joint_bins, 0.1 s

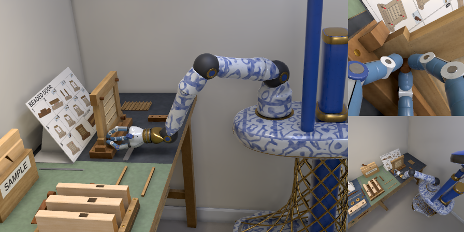R joints -40 66 -19 97 34 -60 64, 723 200 61, 99 0 -10, 5 -86 50, 10, tips 0 -13 147, 11 5 146, -13 6 146. Torso joints 563. Base. Camera 121 1714 908, 19 -88 -43, -98 -17 -8

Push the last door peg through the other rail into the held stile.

128 128 128 128 128 128 128 23 128 127 128 128 128 128 128 128 128 128 128 128 128
